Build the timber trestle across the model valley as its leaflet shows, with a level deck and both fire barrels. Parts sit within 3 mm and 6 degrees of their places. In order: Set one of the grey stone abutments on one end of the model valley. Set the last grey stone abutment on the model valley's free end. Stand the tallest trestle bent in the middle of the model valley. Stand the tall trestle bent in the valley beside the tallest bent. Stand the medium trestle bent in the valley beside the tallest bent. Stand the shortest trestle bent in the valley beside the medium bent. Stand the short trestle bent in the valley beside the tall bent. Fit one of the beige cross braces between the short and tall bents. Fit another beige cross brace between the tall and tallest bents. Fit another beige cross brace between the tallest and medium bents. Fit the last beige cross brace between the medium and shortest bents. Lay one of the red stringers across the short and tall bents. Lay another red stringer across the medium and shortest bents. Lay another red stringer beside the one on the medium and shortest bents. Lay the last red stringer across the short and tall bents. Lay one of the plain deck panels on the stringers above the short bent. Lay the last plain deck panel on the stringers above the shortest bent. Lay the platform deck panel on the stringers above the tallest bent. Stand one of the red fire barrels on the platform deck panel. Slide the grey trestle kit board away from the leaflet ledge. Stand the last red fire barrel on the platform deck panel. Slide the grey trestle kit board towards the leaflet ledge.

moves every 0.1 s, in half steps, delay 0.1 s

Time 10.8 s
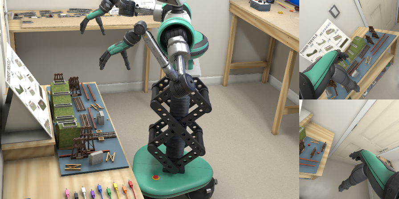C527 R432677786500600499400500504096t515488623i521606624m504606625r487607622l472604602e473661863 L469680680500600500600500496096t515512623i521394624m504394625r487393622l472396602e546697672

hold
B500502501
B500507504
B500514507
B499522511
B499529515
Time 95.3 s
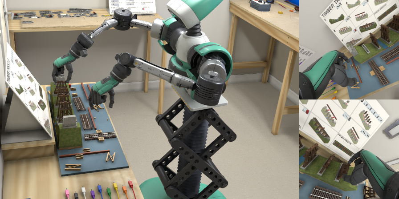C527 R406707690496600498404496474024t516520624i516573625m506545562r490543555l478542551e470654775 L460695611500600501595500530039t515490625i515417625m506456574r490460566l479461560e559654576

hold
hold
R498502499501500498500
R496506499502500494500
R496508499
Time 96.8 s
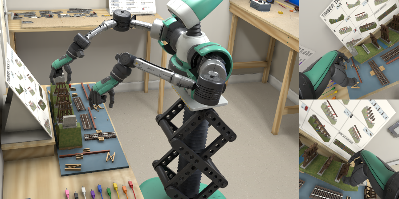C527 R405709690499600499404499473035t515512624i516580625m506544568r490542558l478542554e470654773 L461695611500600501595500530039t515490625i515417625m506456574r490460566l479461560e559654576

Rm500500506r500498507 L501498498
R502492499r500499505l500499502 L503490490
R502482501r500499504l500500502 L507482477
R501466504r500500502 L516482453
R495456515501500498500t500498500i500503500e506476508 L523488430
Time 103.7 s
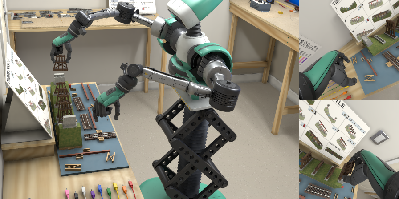C527 R407683690496600498404496472028t515518624i514577625m506545563r490543556l478542551e472644774 L468695587500600501595500530039t515490625i515417625m506456574r490460566l479461560e573659575

R535504381499500504500e484490412
R535506381e490490407
R535510383497500503500e494496407
R532516384e500500402
R532520384e507506400
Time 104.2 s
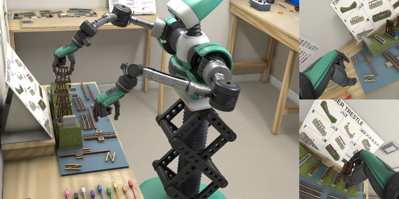C527 R415685660494600497404493472028t515518624i514577625m506545563r490543556l478542551e470643750 L468695587500600501595500530039t515490625i515417625m506456574r490460566l479461560e573658575

R534526385499500504500e512510397
R534536387e519522395
R532546393499498504500
R529558402499498504500e525552409
R522568425e521564429
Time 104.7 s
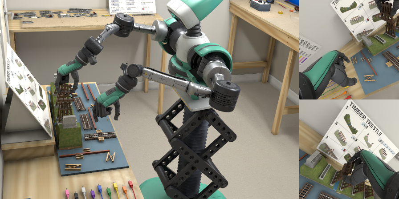C527 R423696632492600497404492472028t515518624i514576625m506545563r490543556l478542551e475650724 L468695587500600501595500530039t515490625i515417625m506456574r490460566l479461560e573659575

R515570450e517564451
R505562475e509552476
R501548490e503542490
R500532500
R499518502
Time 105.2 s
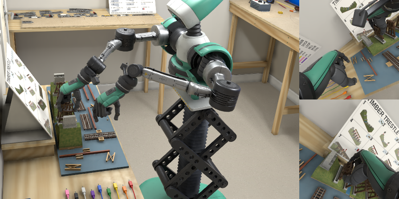C527 R425710625492600497405491472028t515518624i514576625m506545563r490543556l478542551e477662717 L468695587500600501595500530039t515490625i515417625m506456574r490460566l479461560e573658575

R499506502499502502500
R500502500
hold
hold
hold
R499504502498498499500
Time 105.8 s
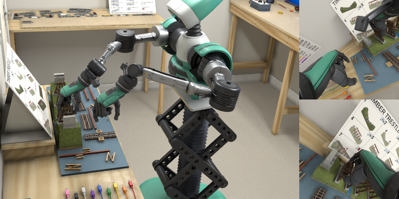C527 R425711625491600497404490472028t515518624i514576625m506545563r490543556l478542551e477662716 L468695587500600501595500530039t515490625i515417625m506456574r490460566l479461560e573658575

R500508500496498499500
R500508500497498497500
R501506498
R500506500
R502506501
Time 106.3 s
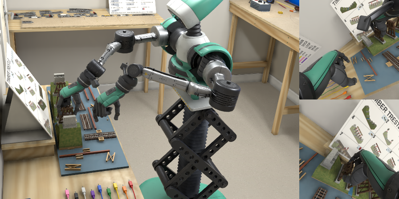C527 R425713625492600495405491471028t515518624i514576625m506545563r490543556l478542551e477663717 L468695587500600501595500530039t515490625i515417625m506456574r490460566l479461560e573658575

R506504502
R508504502t500524495
R506504502501500498500
R499502502502500494500
R496502499503500490500
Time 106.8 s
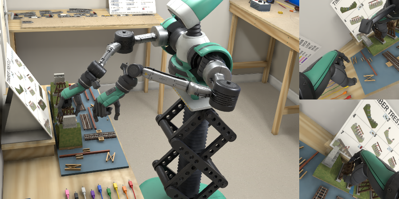C527 R426714625494600495404493471028t514518624i514577625m506545563r490543556l478542551e476664718 L468695587500600501595500530039t515490625i515417625m506456574r490460566l479461560e573658575

R494504498503500488500
R496502499
R498500499
hold
hold
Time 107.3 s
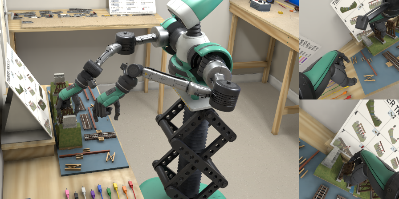C527 R425714625499600497404498471028t514518624i514577625m506545563r490543556l478542551e478664715 L468695587500600501595500530039t515490625i515417625m506456574r490460566l479461560e573658575

hold
Lt500502500i500497500m500500504
Lt500509501i503489501m499495523
Lt500516500i505485501m498472544
Lt500519499i506482499m498446545
Lt500513498i506488498m500446528
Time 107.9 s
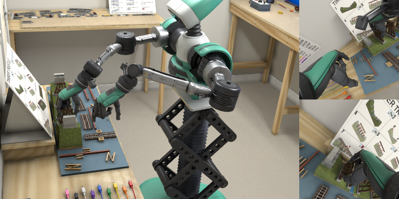C527 R425714625499600497404498471028t514518624i514577625m506545563r490543556l478542551e478664715 L468695587500600501595500530074t515505625i520401626m503433618r490460566l479461560e573658575

Lt500507498m503462508
Lm502483499
Lm501493499
Rt502523495
R498502499501500496500
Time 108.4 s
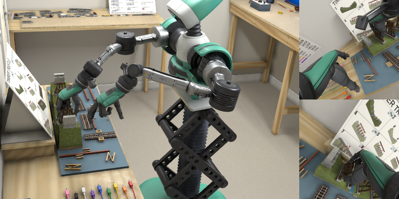C527 R425714625499600497404498471028t514518624i514577625m506545563r490543556l478542551e478664715 L468695587500600501595500530096t515512623i524394624m506393625r490460566l479461560e573658575

R498506499502500494500
R498508499
R498508499501500498500t502518497i503482497
Rt501506499i501494499
Rt500499500i500501500
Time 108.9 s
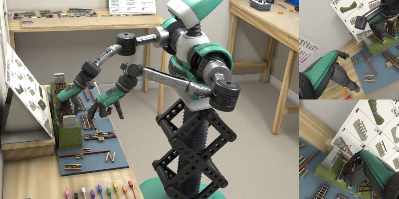C527 R425716625502600498404501471028t515517625i515577625m506545563r490543556l478542551e479665713 L468695587500600501595500530096t515512623i524394624m506393625r490460566l479461560e573658575

Ri499501500
Rt500499500i500502500
Rt500498500i500502500
Rt500494500i500506500m500500502r500499501l500499501
Rt500493500i500506500m500499506r500499502l500500503
Rt501495500i501503500r500498506l500499504
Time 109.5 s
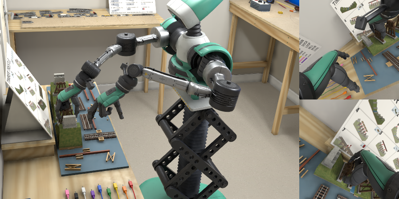C527 R425716625502600498404501471036t514512625i514582625m506545564r490542556l478541551e479665713 L468695587500600501595500530096t515512623i524394624m506393625r490460566l479461560e573658575

Rt501499500m500500506r500499504l501497504
R500498500m500500506r500498504l501498505 Lt500493502i500503501m500503500
R500490500r500498503 L505504504500504500500t500487501i500508501m500509500
R500480500r500499503 L510516507500508500500t500484501i500511501m500512500
R501464504m500500501l500500502 L516544509500516500500t500488500i500512500m500512500
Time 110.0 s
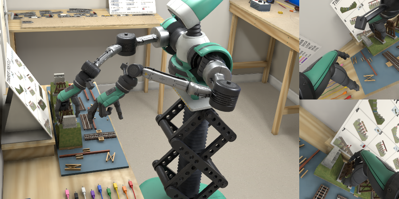C527 R424715625502600498404501471039t515510625i515584625m506544573r490539563l479539558e479665713 L468695587500600501596500528089t515503625i524400626m506399625r490460566l479461560e574659575

R502452515m500500501r500500502 L517576511500520500500t500490500i500511500m500512500
R502442542r500500502 L517606511500526500500t500488500i500511500m500512500
R502442571r500501501 L514620510502530501500t500487500i500511500m500512500
R502448605r500501501e451470617 L508614507502528501500i500511500m500512500
R504456626e458474636 L505598504499524502500t500498500i500504500m500505500
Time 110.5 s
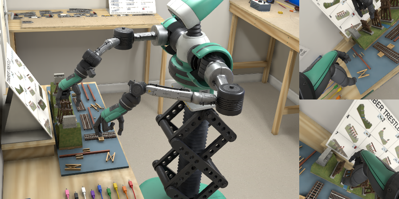C527 R425702635501600497404500471039t515510625i515584625m506544574r490540565l478539560e471659729 L472718590500600501600500508052t515485625i524418626m506418625r490460566l479461560e579663575

R504466641e469484645 L503574503499518502500t500498500i500505500m500505500
R507474644502500499500e485492644 L502554501500512500500t500497499l500500499
R507482644e498496639 L500534500t501500500l500499500
R506486642e511498637 L500520500t500496499i500503499m500502499
R505490643 Lt500501500i500501500m501500500l500500501
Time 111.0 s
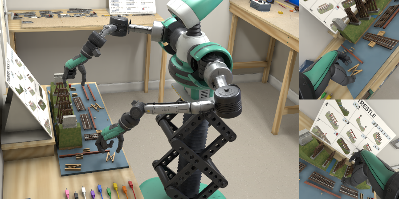C527 R426695669500600498404500472039t515510625i515584625m506544574r490540566l478539560e468656765 L472733590500600500600500496042t515481624i524425626m506424625r490460566l479461559e577665575

R507490644
R507492644502500499500 L500498500499500502500i500499500l500501500
R506494642
R506498627e560504601
R503500609502500499500e559500582 Lm499500500e499494498
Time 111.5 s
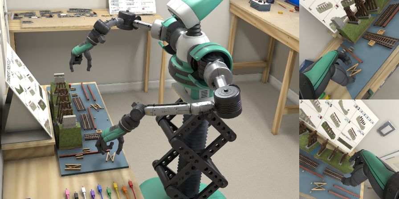C527 R427693705500600498404499472039t515510625i515584625m506544574r490540566l478539560e480658796 L472734590500600500600500496042t515482624i524425625m507424625r490460566l479461560e577665575

R503504582
R501504559
R502510536
R501508519
R500506506
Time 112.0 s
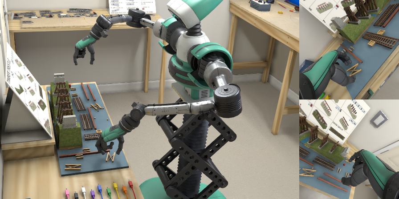C527 R428694721500600499404500472039t515510625i515584625m506544574r490540566l478539560e488659806 L472734590500600500600500496042t515482624i524425625m506424625r490460566l479461560e577664575

hold
hold
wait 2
L500506500
L500512500
L500518500
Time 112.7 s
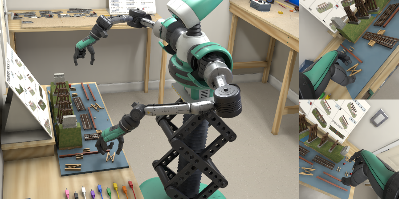C527 R428695722500600499404500472039t515510625i515584625m506544574r490540566l478539560e489660806 L472735590500600500600500496042t515482624i524425625m506424625r490460566l479461560e576664575

L501518498
L501516498
L500514500
L500510500
L500506500
